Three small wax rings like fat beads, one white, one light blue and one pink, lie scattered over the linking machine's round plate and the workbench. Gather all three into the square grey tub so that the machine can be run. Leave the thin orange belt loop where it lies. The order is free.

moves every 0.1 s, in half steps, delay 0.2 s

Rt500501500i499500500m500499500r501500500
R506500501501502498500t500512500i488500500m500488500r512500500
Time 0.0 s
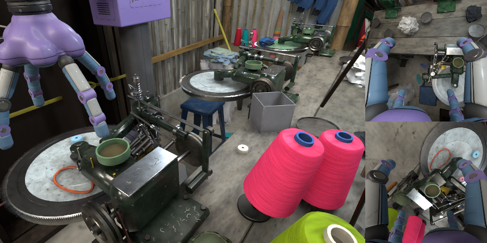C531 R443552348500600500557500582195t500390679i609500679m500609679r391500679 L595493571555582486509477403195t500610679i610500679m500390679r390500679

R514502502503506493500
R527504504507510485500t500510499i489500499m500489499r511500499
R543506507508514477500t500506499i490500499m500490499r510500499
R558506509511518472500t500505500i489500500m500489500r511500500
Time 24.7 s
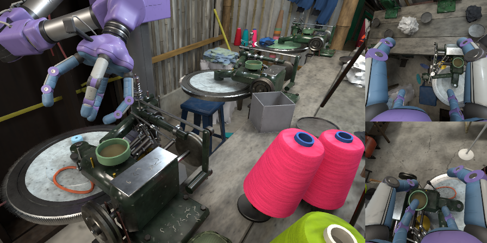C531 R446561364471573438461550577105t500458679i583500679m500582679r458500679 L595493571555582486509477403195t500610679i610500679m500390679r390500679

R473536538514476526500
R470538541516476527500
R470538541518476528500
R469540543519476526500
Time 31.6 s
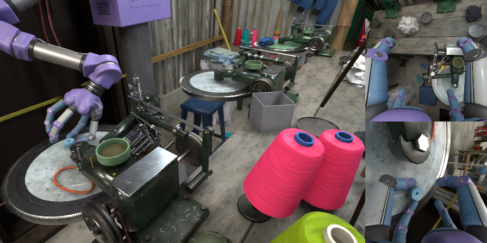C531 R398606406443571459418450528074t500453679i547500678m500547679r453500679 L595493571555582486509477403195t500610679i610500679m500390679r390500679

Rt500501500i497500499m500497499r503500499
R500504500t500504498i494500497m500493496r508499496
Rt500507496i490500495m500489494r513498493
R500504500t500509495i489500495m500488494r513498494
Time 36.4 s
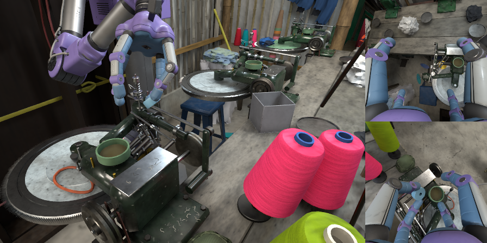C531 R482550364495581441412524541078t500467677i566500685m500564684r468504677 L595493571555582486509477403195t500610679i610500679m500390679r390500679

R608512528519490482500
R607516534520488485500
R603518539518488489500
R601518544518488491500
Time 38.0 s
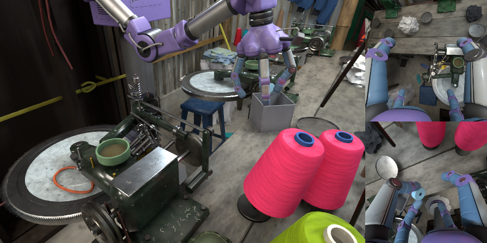C531 R564569411516599497404517522078t500467677i566500685m500564684r468504677 L595493571555582486509477403195t500610679i610500679m500390679r390500679

R552542588508480515500
R543546588507480519500
R531548585506482520500
R518542570505484518500
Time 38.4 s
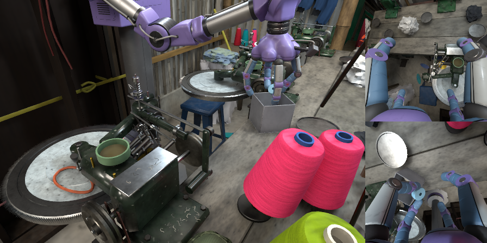C531 R575578431504600505400504509078t500467677i566500685m500564684r468504677 L595493571555582486509477403195t500610679i610500679m500390679r390500679

R509532548502488514500
R503518526501492507500
R500508509
R499502502500500500500
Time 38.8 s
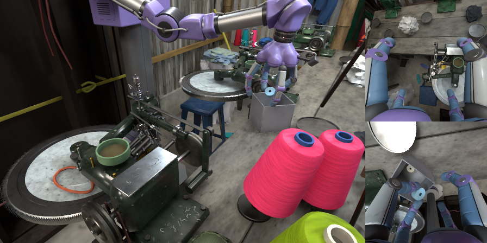C531 R577585442493599507400493500078t500467677i566500685m500564684r468504677 L595493571555582486509477403195t500610679i610500679m500390679r390500679

hold
hold
R500508500
R500518500
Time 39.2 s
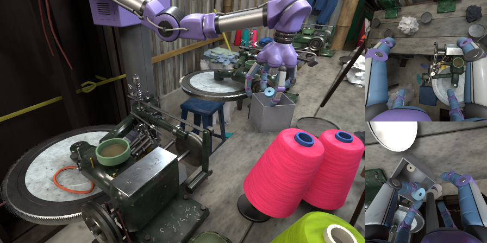C531 R577585442492599507400492499078t500467677i566500685m500564684r468504677 L595493571555582486509477403195t500610679i610500679m500390679r390500679

R498532499
R498540499
R498550499
R500558500
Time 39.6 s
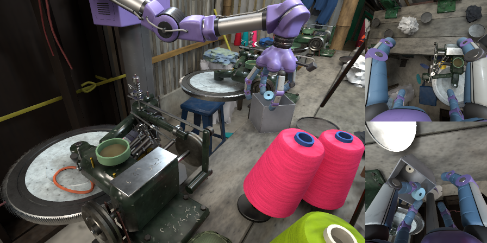C531 R577591442492599507400492499078t500467677i566500685m500564684r468504677 L595493571555582486509477403195t500610679i610500679m500390679r390500679

R499562502
R499560502
R499560502
R500558500
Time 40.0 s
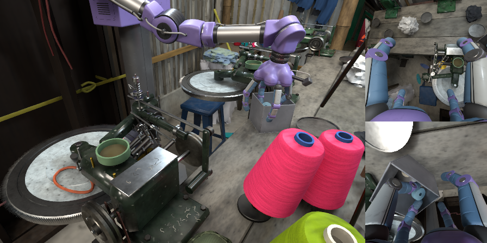C531 R577602442492599507400492499078t500467677i566500685m500564684r468504677 L595493571555582486509477403195t500610679i610500679m500390679r390500679

R499548502
R499532502
R500516500
hold
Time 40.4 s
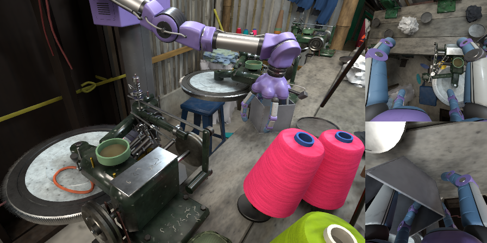C531 R576614442492599507400492499078t500467677i566500685m500564684r468504677 L595493571555582486509477403195t500610679i610500679m500390679r390500679

R500500500
hold
hold
Rt500495499i504500499m500504499r496500500
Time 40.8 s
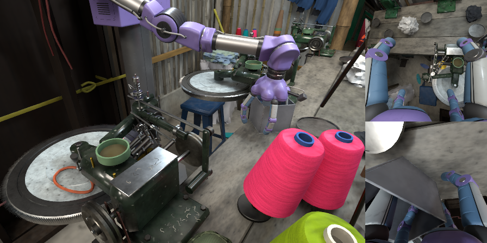C531 R576614442492599507400492499078t500467677i566500685m500564684r468504677 L595493571555582486509477403195t500610679i610500679m500390679r390500679

Rt500495498
Rt500495498
Rt500493500i504500498m500504498r496499499
Rt500495502r495498500
